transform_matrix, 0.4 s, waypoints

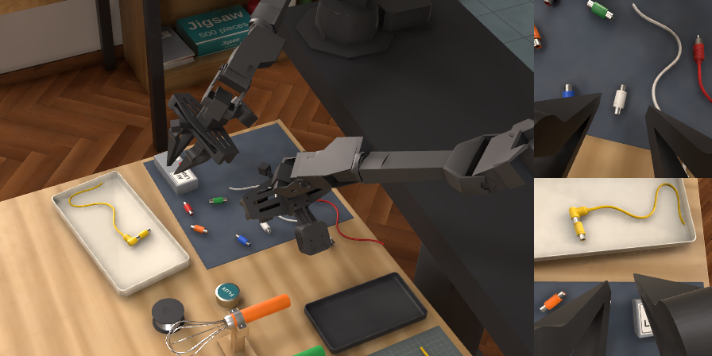R 542 -160 853, 50 -9 -86, 29 -92 27, 19. L 413 -35 813, 5 -50 -87, -99 -11 1, 36. Camera 855 951 1876, -30 -68 -67, -93 38 3
right matrix: 0.814 0.294 0.501 0.542 0.386 -0.918 -0.088 -0.160 0.434 0.265 -0.861 0.853; gripper: 0.019
left matrix: 0.098 -0.994 0.048 0.413 -0.861 -0.109 -0.497 -0.035 0.500 0.007 -0.866 0.813; gripper: 0.036

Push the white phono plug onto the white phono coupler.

right matrix: 0.865 0.226 0.447 0.473 0.293 -0.952 -0.087 -0.181 0.406 0.206 -0.890 0.878; gripper: 0.036
left matrix: 0.100 -0.994 0.043 0.413 -0.860 -0.108 -0.499 -0.035 0.500 0.013 -0.866 0.813
